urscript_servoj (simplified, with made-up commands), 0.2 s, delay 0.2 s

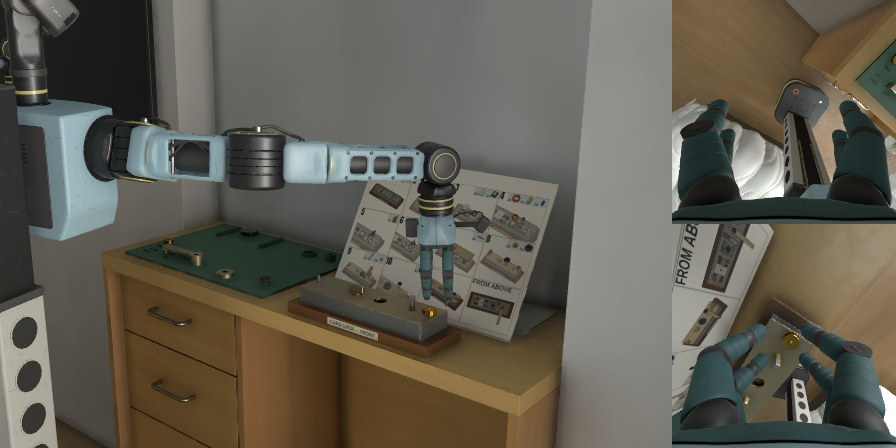R joints 73 105 -80 64 -84 83 -61, 243 -742 107, 2 -5 -100, -94 -33 0, 35, tips 19 -26 131, 19 25 131, -19 25 131, -19 -26 131. L joints 132 86 -99 134 -64 111 -15, 299 300 257, 0 0 -100, 39 -92 0, 112, tips 19 66 131, 19 -66 131, -19 -66 131, -19 66 131. Torso joints 653. Base. Camera -1067 -1218 613, 85 44 -27, 46 -89 0
right: servoj([1.2662, 1.8367, -1.3992, 1.1138, -1.4733, 1.4446, -1.0582])
right: rq_move(176)
right: set_thumb([0.019, -0.026, 0.131])
right: set_index([0.019, 0.025, 0.131])
right: set_middle([-0.019, 0.025, 0.131])
right: set_ring([-0.019, -0.026, 0.131])
left: servoj([2.3054, 1.5044, -1.7308, 2.3422, -1.1194, 1.9356, -0.2544])
left: rq_move(0)
left: set_thumb([0.019, 0.066, 0.131])
left: set_index([0.019, -0.066, 0.131])
left: set_middle([-0.019, -0.066, 0.131])
left: set_ring([-0.019, 0.066, 0.131])
set_torso([0.653])
set_base([0.000, 0.000, 0.0000])

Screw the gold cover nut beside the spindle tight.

right: servoj([1.2599, 1.8348, -1.4427, 1.0968, -1.4215, 1.3892, -1.5812])
set_base([0.000, 0.000, -0.0001])
